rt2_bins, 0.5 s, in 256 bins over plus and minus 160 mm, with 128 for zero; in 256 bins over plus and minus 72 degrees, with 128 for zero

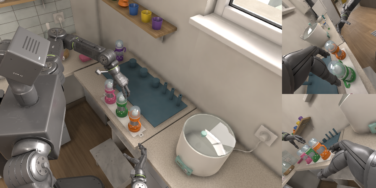R 410 -2 91, -50 86 -14, 86 50 0, 76, tips 13 -5 105, 18 84 106, 3 84 105, -10 84 102, -24 84 88. L 370 299 189, 0 0 -100, -69 72 0, 80, tips 12 7 104, 20 -84 106, 5 -86 105, -9 -34 52, -18 -33 49. Base. Camera 336 -524 1028, 12 68 -72, 99 -13 5

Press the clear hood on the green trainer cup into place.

0 128 128 128 128 128 128 14 128 128 128 128 128 128 128 128 128 128 128 128 128 128 128 106 115 156 128 128 129 7 128 128 128 128 128 128 128 128 128 128 128 130 128 128 128 128 128 128
